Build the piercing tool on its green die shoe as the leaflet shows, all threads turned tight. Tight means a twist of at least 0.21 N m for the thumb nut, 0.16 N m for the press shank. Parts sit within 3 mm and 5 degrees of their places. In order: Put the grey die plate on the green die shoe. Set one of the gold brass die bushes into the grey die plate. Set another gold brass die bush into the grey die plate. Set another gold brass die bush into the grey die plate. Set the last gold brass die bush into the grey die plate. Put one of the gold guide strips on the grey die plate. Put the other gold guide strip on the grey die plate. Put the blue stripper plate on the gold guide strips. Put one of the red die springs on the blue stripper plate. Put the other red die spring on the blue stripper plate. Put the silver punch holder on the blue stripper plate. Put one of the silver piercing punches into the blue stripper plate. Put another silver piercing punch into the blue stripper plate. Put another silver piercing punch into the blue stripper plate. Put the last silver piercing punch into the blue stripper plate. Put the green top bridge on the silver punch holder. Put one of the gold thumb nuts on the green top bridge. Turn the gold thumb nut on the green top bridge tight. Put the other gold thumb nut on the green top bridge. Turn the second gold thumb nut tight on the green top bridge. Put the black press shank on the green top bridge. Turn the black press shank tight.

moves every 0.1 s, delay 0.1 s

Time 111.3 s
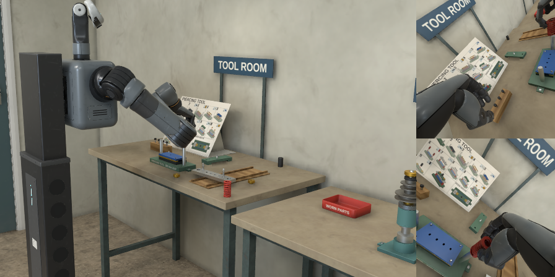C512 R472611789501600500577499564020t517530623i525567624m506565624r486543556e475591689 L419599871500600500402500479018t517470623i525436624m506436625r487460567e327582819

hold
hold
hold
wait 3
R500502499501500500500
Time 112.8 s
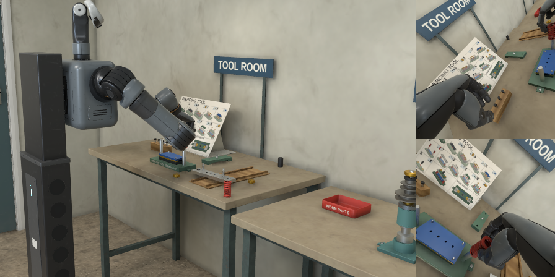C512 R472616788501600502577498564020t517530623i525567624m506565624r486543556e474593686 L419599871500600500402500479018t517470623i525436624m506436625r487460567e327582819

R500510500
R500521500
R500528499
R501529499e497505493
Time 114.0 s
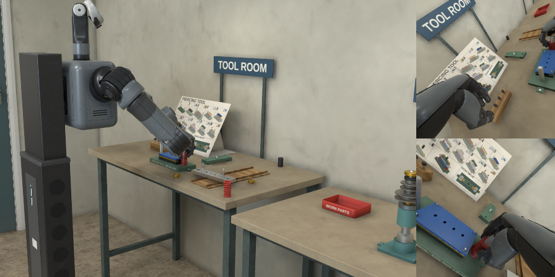C512 R472636788501600502577498564023t517527623i525567624m506565624r486543556e471597682 L418599871500600500402500479018t517470623i525436624m506436625r487460567e327582819

Rt500499500i500503500m500503500
Rt500494499i501506500m500506500r500499502
Rt500493500m500506500r500499505
Ri500503500r500499505
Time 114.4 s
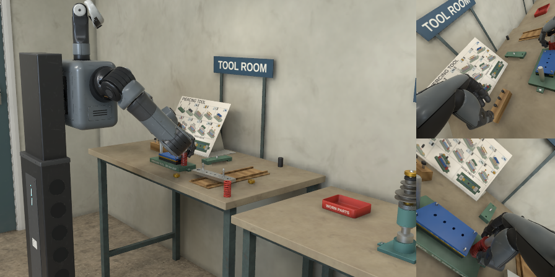C512 R472636788501600502577498564031t517524623i526572624m506570624r487542557e471597682 L419599871500600500402500479018t517470623i525436624m506436625r487460567e327582819

R500498500t500498501m500502501r500499505
R500488499m500501501r500499505
R501476498t500499500i500501500m500502500r500499505
R504466490m500502500
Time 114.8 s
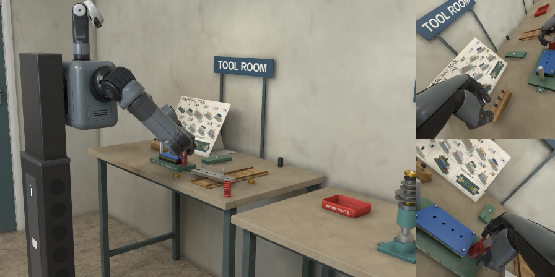C512 R472633788501600502577498564037t517520624i526574624m506573625r487541564e471597682 L419599871500600500402500479018t517470623i525436624m506436625r487460567e327582819

R508461480e512489487
R514470468r500500501
R520484458
R522495453
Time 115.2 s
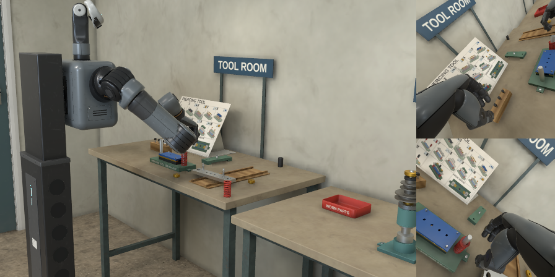C512 R477619778501600502577498564040t517519623i526575624m506575624r487540566e475593676 L418599871500600500402500479018t517470623i525436624m506436625r487460567e327582819

R522500452
R522503452499500500500e497484447
R522503453e495479448
R522503453e491476449
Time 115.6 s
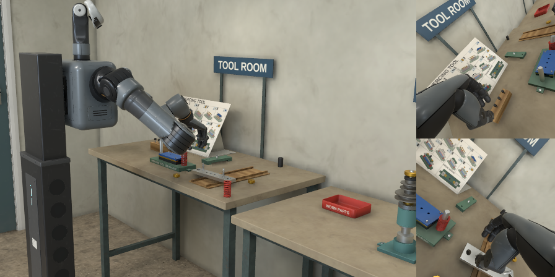C512 R487619756500600502577498564040t517519623i526575624m506575624r487540567e475589653 L419599871500600500402500479018t517470623i525436624m506436625r487460567e327582819

R522502452e487472451
R523502452499500500500e485468453
R523503453e484464457
R522503453
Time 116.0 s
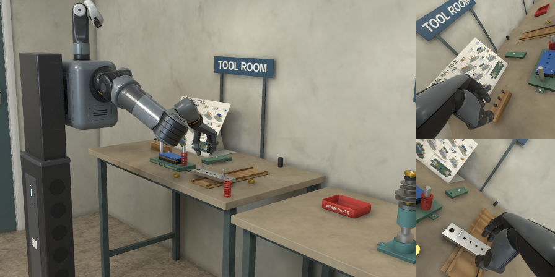C512 R497620735500600501577499564040t517519623i526575624m506575624r487540567e470576631 L419599871500600500402500479018t517470623i525436624m506436625r487460567e327582819

R522503453499501500500
R522502453
R522503453499500500500
R522503453
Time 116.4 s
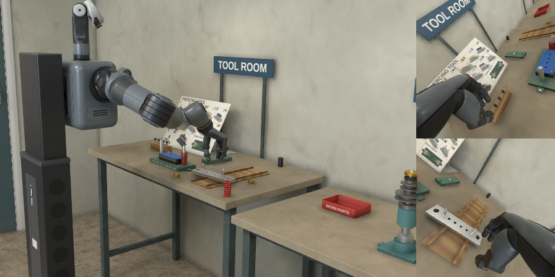C512 R507621715500600501577499563040t517519623i526575624m506575624r487540567e461559615 L419599871500600500402500479018t517470623i525436624m506436625r487460567e327582819

R522503453
R522507455
R520513460
R513517474
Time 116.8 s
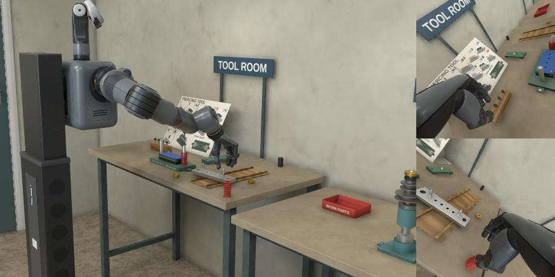C512 R517624695500600501577499564040t517519623i526575624m506575624r487540567e450551607 L418599871500600500402500479018t517470623i525436624m506436625r487460567e327582819

R506518489
R502512497
R500506499
hold
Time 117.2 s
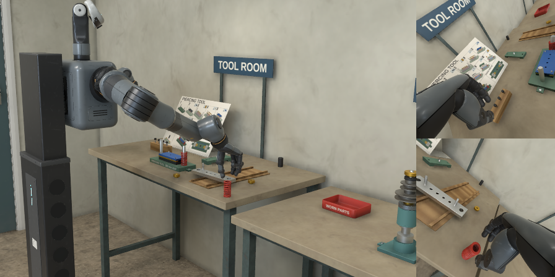C512 R519630690500600500577500563040t517519623i526575624m506575624r487540567e448553606 L419599871500600500402500479018t517470623i525436624m506436625r487460567e327582819

hold
hold
hold
R499506503
R498513505
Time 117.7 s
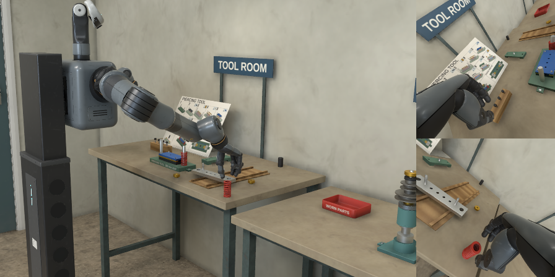C512 R519631689500600500577500563040t517519623i526575624m506575624r487540567e448553606 L419599871500600500402500479018t517470623i525436624m506436625r487460567e327582819

R498516504
R499516502t500503500i500498500m500497500
R499514500t500508500i499493500m500492500
R500512500t500512500i499489500m500489500
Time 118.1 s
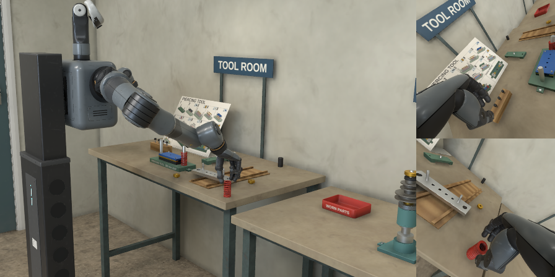C512 R518637691500600500577500563039t517519623i526574624m506574624r487540567e449558608 L419599871500600500402500479018t517470623i525436624m506436625r487460567e327582819

R500508500t500504500i500499500m500498500
R500504500t502515496i500494498m500494497r500500498
R500503499t503528490i499488496m500489495r500500497
Rt504535485i499482495m500483493
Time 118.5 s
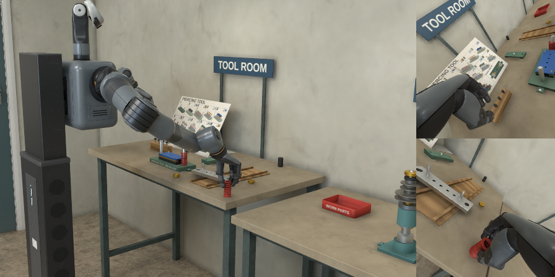C512 R518641691500600500577500563024t517528623i525568624m506567624r487541566e449561608 L418599871500600500402500479018t517470623i525436624m506436625r487460567e327582819

R500501500t504532486i499482495r500500497
Rt505533485i498480494m500483493r500500497
hold
Rr500500497
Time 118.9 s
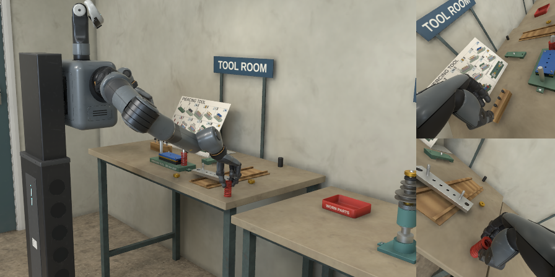C512 R518641691500600500577500563019t516531622i525567624m506565623r487541562e449562608 L418599871500600500402500479018t517470623i525436624m506436625r487460567e327582819

hold
hold
R500499500t505532486m500484493r500501497
R500495500
R499484501t505531487i499482494e503483498
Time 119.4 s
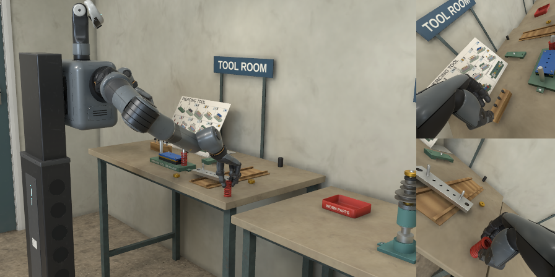C512 R518640691500600500577500563019t516530622i525567624m506565624r487541558e449561608 L419599871500600500402500479018t517470623i525436624m506436625r487460567e327582819

R497473505t505530487m500485494r500501499e504478498
R489469518t505529488
R481471532i499483494m500486494r500501499
R476479541
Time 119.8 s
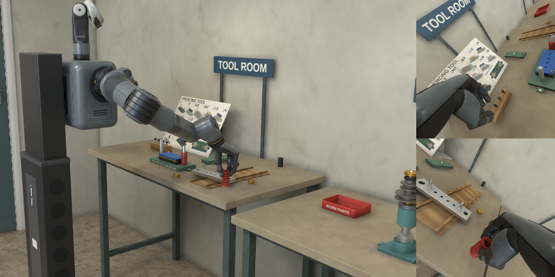C512 R515630696500600500577500563020t516530622i525567624m506565624r486542557e450555608 L419599871500600500402500479018t517470623i525436624m506436625r487460567e327582819

R474486546t505528489
R474490547
R474490547
R473490547
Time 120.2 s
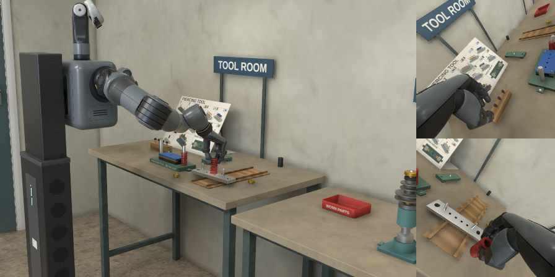C512 R504624716500600500577500563020t516530623i525567624m506565624r486543556e458561613 L419599871500600500402500479018t517470623i525436624m506436625r487460567e327582819

R473490547
R473489547
R473489547
R473490547
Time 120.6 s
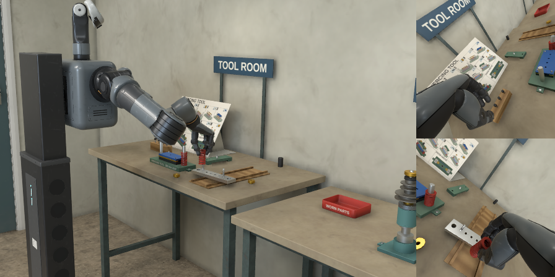C512 R492619737500600500577500564020t516530623i525567624m506565624r486543556e468575628 L419599871500600500402500479018t517470623i525436624m506436625r487460567e327582819

R474490547
R474490548e515521557
R473489548e512516559
R473490547e508512559
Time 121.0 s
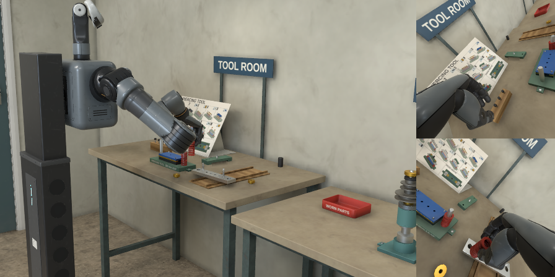C512 R480615758500600500577500564020t516530623i525567624m506565624r486543556e475587651 L419599871500600500402500479018t517470623i525436624m506436625r487460567e327582819

R473490547
R473490547
R473489547
R473489547
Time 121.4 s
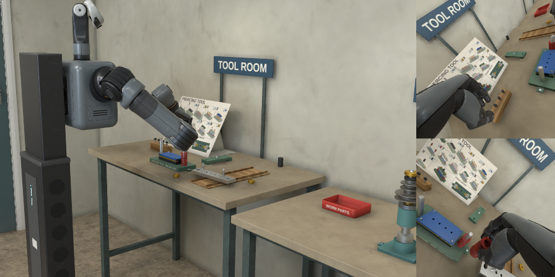C512 R468611779500600500577500564020t516530623i525567624m506565624r486543556e477592678 L419599871500600500402500479018t517470623i525436624m506436625r487460567e327582819

R473490547e491493553
R473490547e489489551
R474490547e485487549
R473490547e483484547
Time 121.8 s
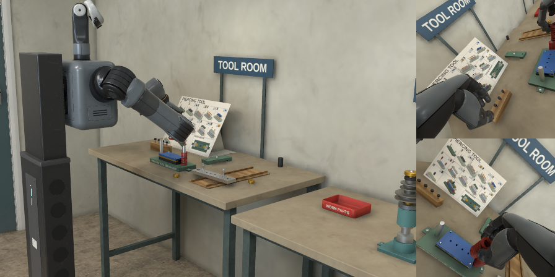C512 R456606800501600499577500564020t516530623i525567624m506565624r486543556e473589702 L419599871500600500402500479018t517470623i525436624m506436625r487460567e327582819

R473491546e488473545
R475499543e494465539
R480508538e495466531
R489515523502500501500e496482516
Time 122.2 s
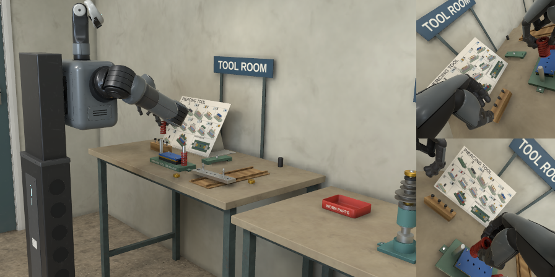C512 R444605819501600499577500564020t516530623i525567624m506565624r486543556e467577722 L418599871500600500402500479018t517470623i525436624m506436625r487460567e327582819

R497518508
R500513501
R501506499
hold
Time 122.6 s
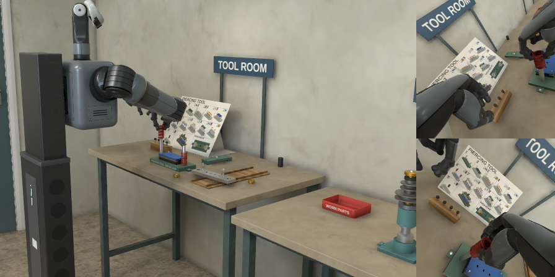C512 R442611824500600500577500564020t516530623i525567624m506565624r486543556e465574726 L419599871500600500402500479018t517470623i525436624m506436625r487460567e327582819

R500500500
hold
hold
hold
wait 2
